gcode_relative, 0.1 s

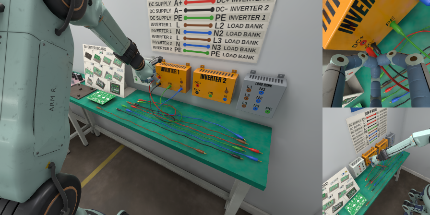R 590 178 173, 66 0 -75, -73 -20 -65, 0, tips 0 -5 131, 9 4 134, -9 4 134. Camera -2 -275 519, 66 47 -58, 55 -84 -6

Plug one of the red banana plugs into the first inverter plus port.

G91 G1 X0.0 Y-1.0 Z0.2 A1.2 B-1.4 C-1.0 S0.0
